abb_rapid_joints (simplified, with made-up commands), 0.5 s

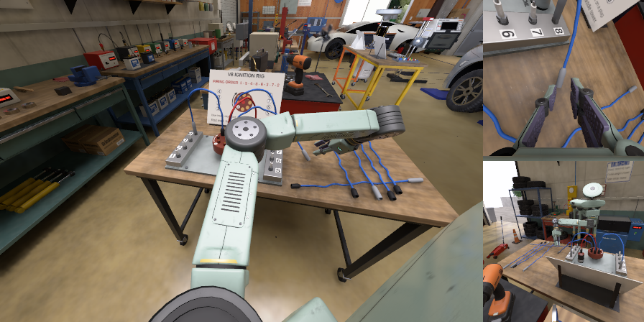R joints 30 105 89 85 113 103 -142, 541 -564 954, 62 -8 -78, 39 -83 40, 25. Torso joints 614. Base. Head -29 41. Camera 230 -40 1352, 66 -36 -66, -48 -88 0
MoveAbsJ [30.0,104.7,89.4,84.7,113.0,102.5,-142.1], v10, fine, tool0;
g_MoveTo 25.0;
Set_torso [614.3];
Set_base [0.0,0.0,0.0];
Set_head [-28.6,41.4];

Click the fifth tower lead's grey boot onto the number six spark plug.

MoveAbsJ [33.2,104.5,90.1,76.4,109.9,104.6,-135.7], v80, fine, tool0;
g_MoveTo 33.0;
Set_base [0.0,-0.2,0.0];
Set_head [-28.5,41.4];
